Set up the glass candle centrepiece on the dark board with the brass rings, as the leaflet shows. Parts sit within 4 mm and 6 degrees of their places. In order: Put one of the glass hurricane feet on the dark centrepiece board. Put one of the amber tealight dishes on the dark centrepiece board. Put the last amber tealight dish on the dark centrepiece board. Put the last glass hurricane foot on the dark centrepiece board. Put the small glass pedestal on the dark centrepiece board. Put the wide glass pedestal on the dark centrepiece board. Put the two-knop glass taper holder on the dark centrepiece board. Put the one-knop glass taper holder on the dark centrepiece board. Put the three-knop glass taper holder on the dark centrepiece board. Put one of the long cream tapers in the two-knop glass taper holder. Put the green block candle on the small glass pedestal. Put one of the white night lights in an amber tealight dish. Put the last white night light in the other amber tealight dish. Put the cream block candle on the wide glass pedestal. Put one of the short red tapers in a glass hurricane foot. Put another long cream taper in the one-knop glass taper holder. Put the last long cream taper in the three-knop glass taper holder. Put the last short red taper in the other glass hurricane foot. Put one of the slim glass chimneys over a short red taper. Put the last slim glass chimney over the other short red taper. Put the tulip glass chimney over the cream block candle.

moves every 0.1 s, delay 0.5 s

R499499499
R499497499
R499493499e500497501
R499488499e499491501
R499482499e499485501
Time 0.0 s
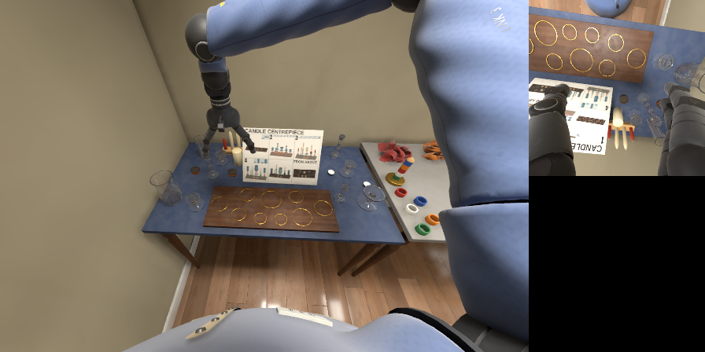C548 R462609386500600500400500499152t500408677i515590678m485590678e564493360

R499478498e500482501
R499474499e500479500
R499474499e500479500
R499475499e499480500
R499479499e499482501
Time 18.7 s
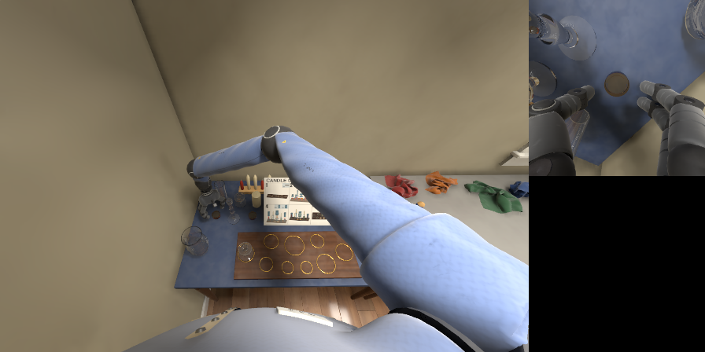C548 R421730392500600500417500444075t500451676i515548678m485548678e509586362

R501498499
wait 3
R501505499t500505500i500495500m500495500
R502510499
R502515499t500505500i500495500m500495500e499519494
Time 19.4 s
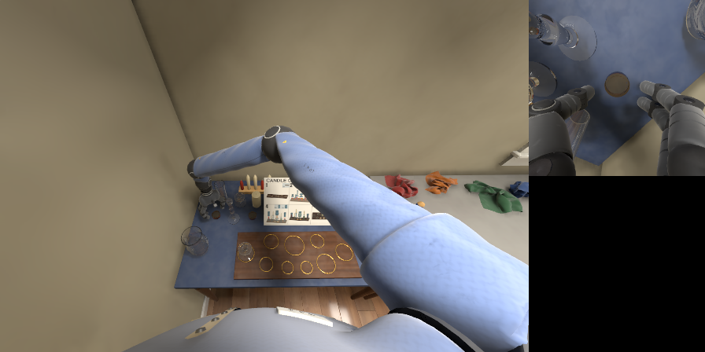C548 R421730392500600500417500444075t500451676i515548678m485548678e509586362

R502515500t500505500i500495500m500495500e500524493
R501513499t500505500i500495500m500495500e499520493
R501507499t500505500i500495500m500495500
R500503498t500505500i500495500m500495500
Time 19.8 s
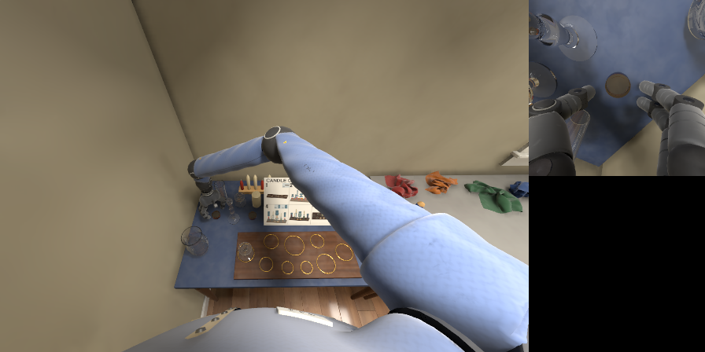C548 R422731392500600500417500444070t500453676i515546678m485546678e509587362

R500500499t500505500i500495500m500495500
Rt500505500i500495500m500494500
Rt500505500i500495500m500494500
Rt500505500i500495500m500494500
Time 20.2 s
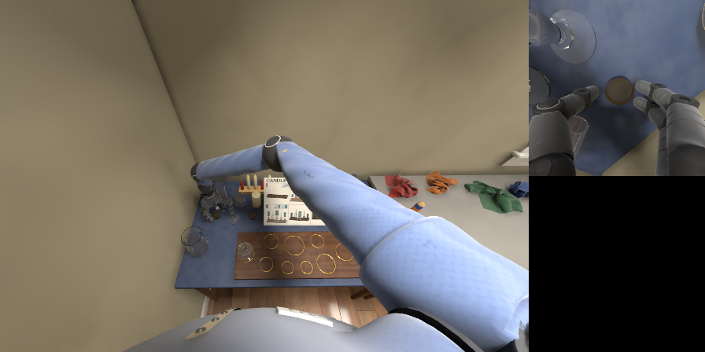C548 R422738392500600500417500444059t500459676i515540678m485540678e509594360

Rt500499500i500495500m500499500
Rt500504499i500497499m500496499
Rt500513496i500492497m500490497
Rt500521494i500486496m500485496
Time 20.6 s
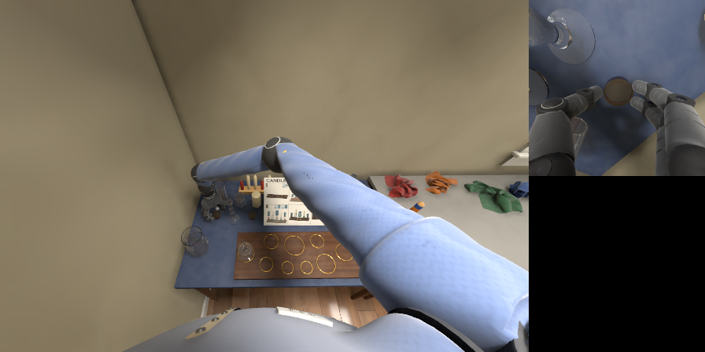C548 R422738392500600500417500444047t500465676i515534678m485534678e509595359

Rt500522493i500484496m500483495
R500498499t500522493i500484496m500483495
R500494499
R500488499
R500479499
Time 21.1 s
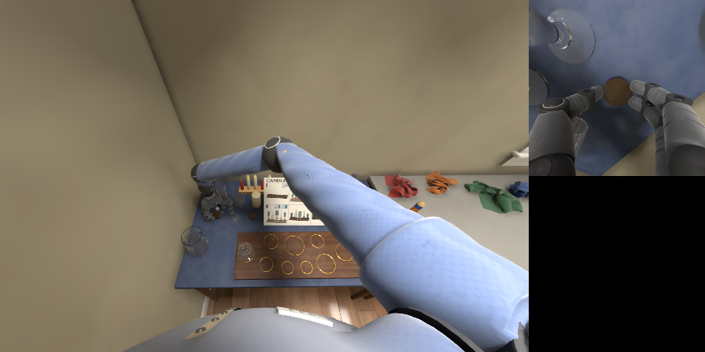C548 R422738392500600500417500444042t500467676i515531678m485531678e509595359

R499469497
R499457494
R498449491
R498447484e510467511
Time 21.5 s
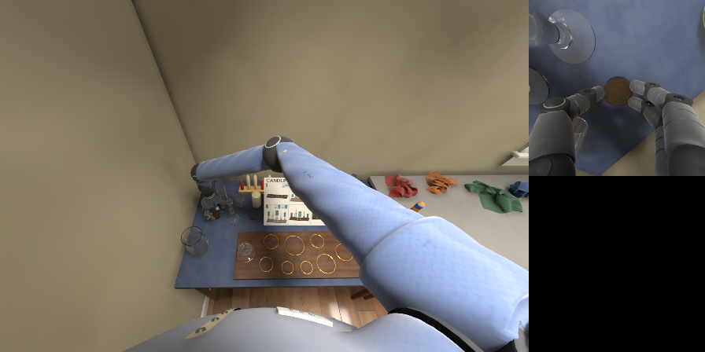C548 R422737392500600500417500444041t500468676i515531678m485531678e509595360

R498449476e511470509
R502456467500500500500e514476508
R506465459e517481507
R516477455500500500500e522489507
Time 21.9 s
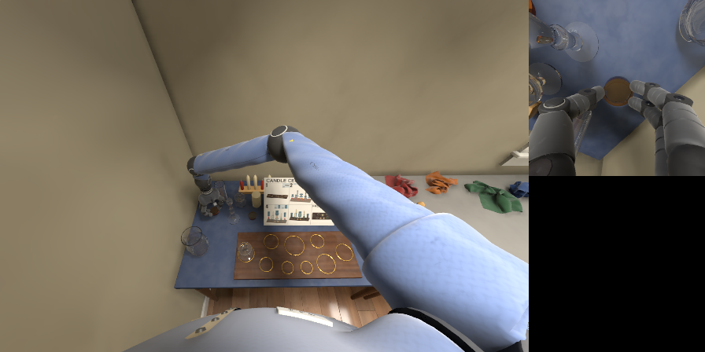C548 R422723391500600501417500444041t500468676i515531678m485531678e513587363

R527486455500500500500e529496507
R537493459500500501500e536499507
R543497464500500501500e540501506
R548500469501500500500e543503505
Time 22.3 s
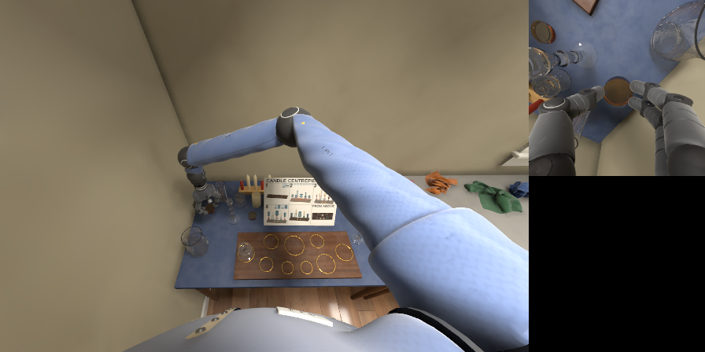C548 R422704380499600502417500444041t500468676i515531678m485531678e520575368

R550503472501500500500e544502504
R551505475e545504502
R550505477500500501500e546504500
R550506477501500501500e546503499
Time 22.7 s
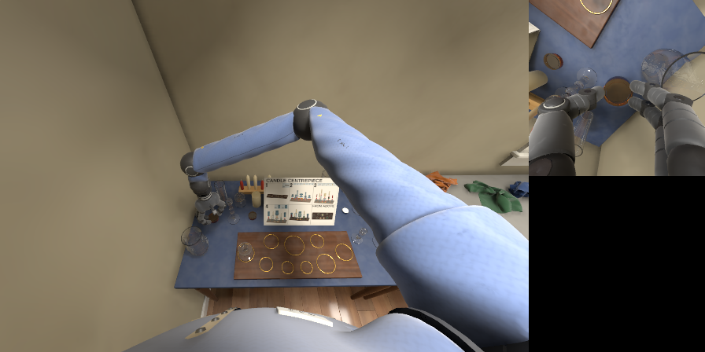C548 R434698363498600503417500444041t500468676i515531678m485531678e532570371

R550508476
R548510475501500500500
R547513474
R545516474501500500500e542514492
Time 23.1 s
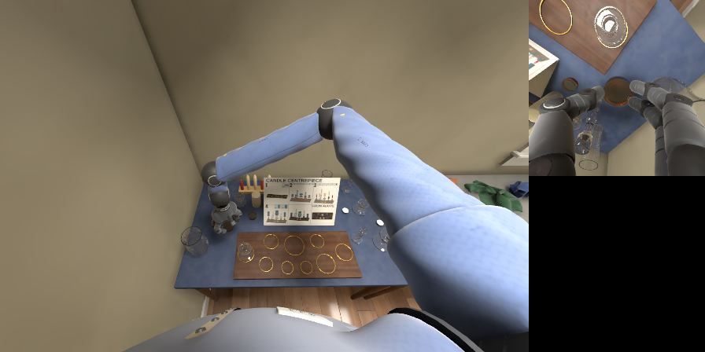C548 R454700352497600505417500444041t500468676i515531678m485531678e550571373

R545517473e542513491
R545518473501500501500e543514488
R545518474e545515486
R545518474e548517483
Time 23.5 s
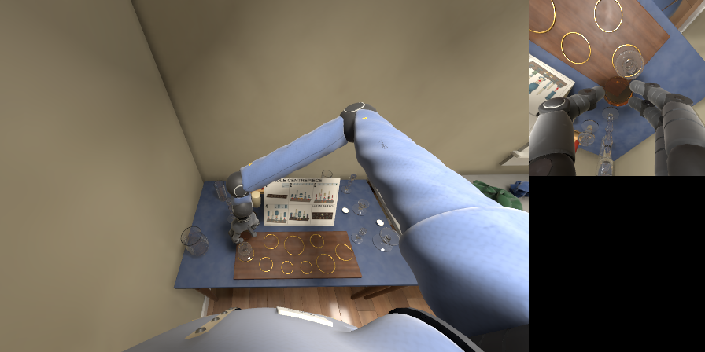C548 R475704342495600507417500444041t500468676i515531678m485531678e568573372

R545518475e548516481
R544520475e549517478
R542521476501500500500e551518475
R535521480e554528467
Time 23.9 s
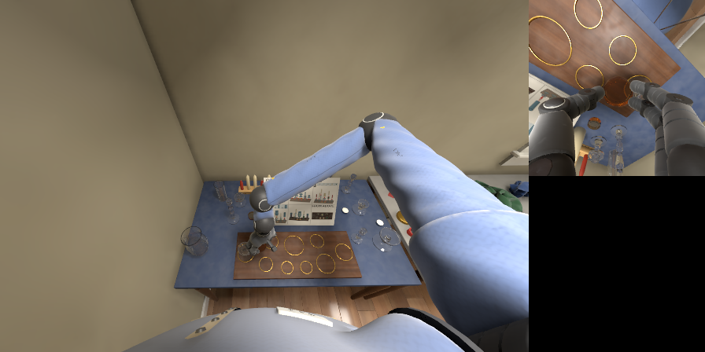C548 R494711331494599509417500444041t500468676i515531678m485531678e585579368

R528520484e548529466
R518516489
R509512494
R503507498
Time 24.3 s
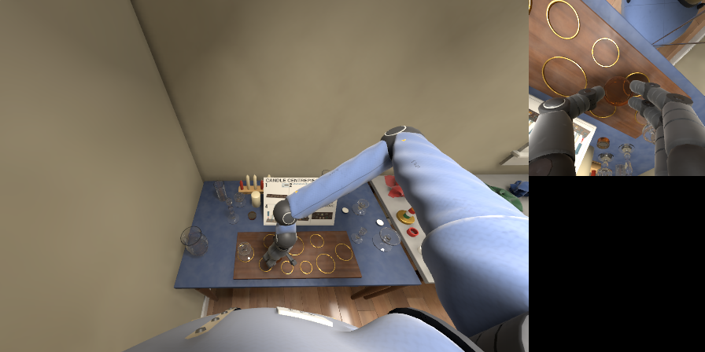C548 R513720321494599509417500444041t500468676i515531678m485531678e603586360

R501503499
hold
R499500498
hold
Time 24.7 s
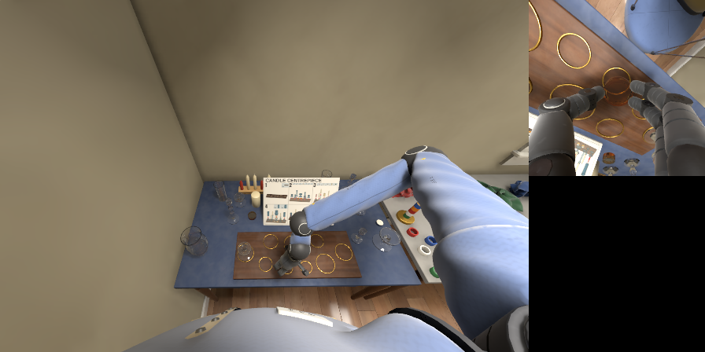C548 R523728316494599509417500444041t500468676i515531678m485531678e620596349

hold
hold
hold
hold
